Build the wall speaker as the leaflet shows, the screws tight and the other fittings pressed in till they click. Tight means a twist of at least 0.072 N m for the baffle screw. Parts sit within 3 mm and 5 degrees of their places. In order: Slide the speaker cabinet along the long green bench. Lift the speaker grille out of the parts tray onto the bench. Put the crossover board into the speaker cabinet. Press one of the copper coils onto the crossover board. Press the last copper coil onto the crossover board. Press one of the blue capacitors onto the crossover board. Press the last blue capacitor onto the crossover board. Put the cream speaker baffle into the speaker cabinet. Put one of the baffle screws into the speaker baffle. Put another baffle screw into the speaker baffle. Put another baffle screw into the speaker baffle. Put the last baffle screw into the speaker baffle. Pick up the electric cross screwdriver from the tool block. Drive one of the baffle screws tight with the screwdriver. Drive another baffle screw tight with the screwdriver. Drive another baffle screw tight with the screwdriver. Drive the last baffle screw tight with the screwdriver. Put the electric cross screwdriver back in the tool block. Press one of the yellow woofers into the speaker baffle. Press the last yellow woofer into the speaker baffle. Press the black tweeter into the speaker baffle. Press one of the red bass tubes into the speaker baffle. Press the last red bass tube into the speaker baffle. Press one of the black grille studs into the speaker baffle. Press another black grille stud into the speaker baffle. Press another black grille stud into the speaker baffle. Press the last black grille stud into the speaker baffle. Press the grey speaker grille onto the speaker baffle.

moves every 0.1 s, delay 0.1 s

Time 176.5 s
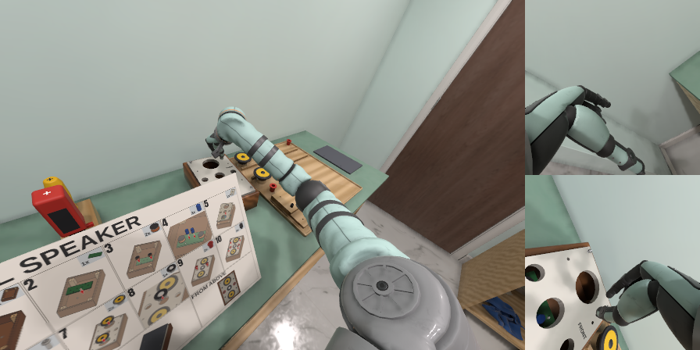C539 R477597390518595527423497564009t512524605i513554606m505537562e549582334 L356554216489599508581514442061t513511603i513411604m505463563e417516135 E457529

R549503494499519499500
R549504495499519499500
R549505495499519499500
R549506495499519499500
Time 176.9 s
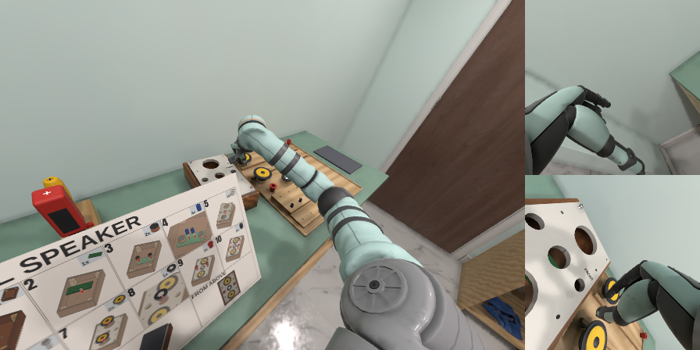C539 R499599388525595520444498583009t512524605i513554606m505537562e564583331 L356554216489599508581514442061t513511603i513411604m505463563e417516135 E457529

R549506495499519499500
R550506495499519499500
R550507495499519499500e526499488
R549507495500519499500
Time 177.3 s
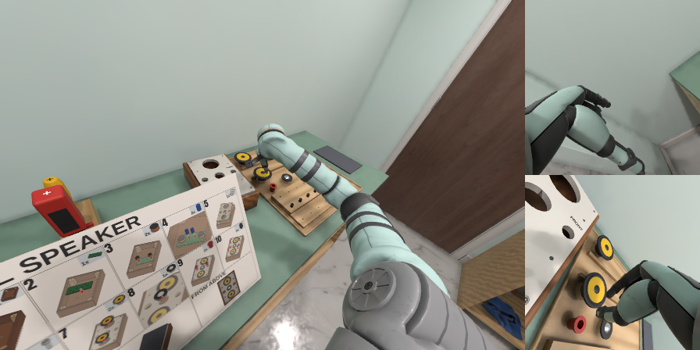C539 R520602386530595511470499595009t512524605i513554606m505537562e578582327 L356554216489599508581514442061t513511603i513411604m505463563e417516135 E457529

R549507495500519499500
R550508495499520499500
R550508494499519499500
R549507494499519499500
